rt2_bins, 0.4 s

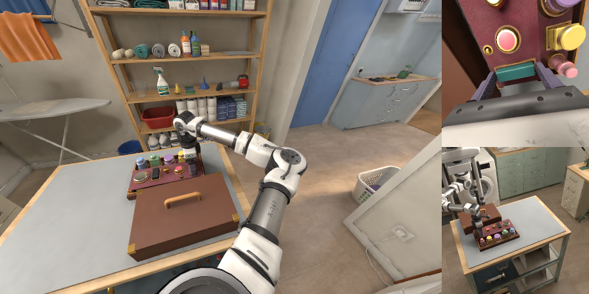R 745 -17 84, 0 1 -100, 100 0 0, 84. Base. Camera 253 -22 569, 76 -20 -62, -26 -97 0

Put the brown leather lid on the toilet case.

0 127 128 143 128 128 128 61 128 128 128
